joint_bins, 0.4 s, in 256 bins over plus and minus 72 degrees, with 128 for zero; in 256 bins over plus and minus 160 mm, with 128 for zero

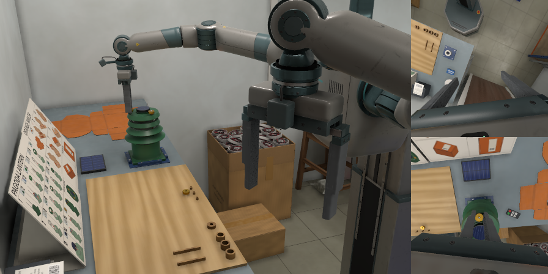R joints 102 63 -111 57 -80 85 4, 622 -682 229, 0 0 -100, -20 -98 0, 22. L joints 126 72 -100 106 -72 110 -111, 478 477 438, 0 0 -100, -54 84 0, 128. Torso joints 765. Base. Camera 748 1001 770, -24 -90 -38, -96 27 -2

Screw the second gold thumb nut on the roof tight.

128 128 128 128 128 128 176 0 128 128 128 128 128 128 128 255 128 128 128 128
